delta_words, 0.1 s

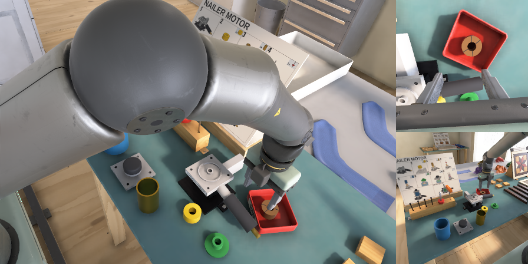R 199 557 364, 0 100 0, 62 0 -78, 66. Camera 1474, 7 71 70, 100 -9 0

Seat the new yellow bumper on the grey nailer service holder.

R left 53 up 7 near 5 tipaway 0
